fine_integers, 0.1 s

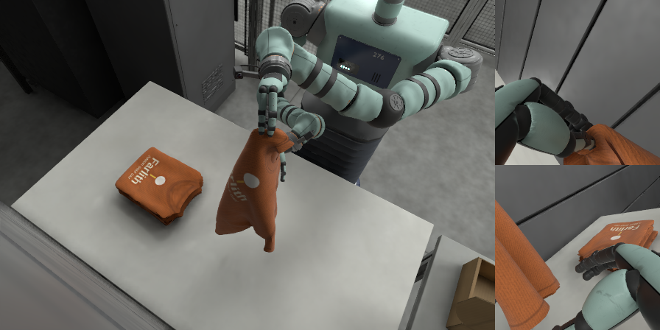R 480 -90 171, 87 31 -39, 33 -94 -2, 76, tips 13 -5 104, 18 83 105, 3 84 105. L 606 -55 552, 75 38 -54, -48 -25 -84, 0, tips 11 -30 105, 18 -41 105, 2 -44 107. Base. Camera 948 108 1028, -46 -27 -85, -52 85 2
48038,-9025,17118,-24276,-3926,-16042,7587,1255,-471,10406,1776,8348,10507,326,8404,10529,60648,-5505,55168,-18865,11486,-6352,4,1117,-3002,10524,1820,-4135,10528,240,-4398,10698,0,0,0

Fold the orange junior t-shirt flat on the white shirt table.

48390,-8569,16993,-24928,-3566,-15566,7567,1261,-471,10409,1770,8343,10510,333,8336,10452,60664,-5529,55173,-18863,11485,-6357,0,1848,-7180,7964,1377,-1495,8940,505,-2738,9641,0,4,-1
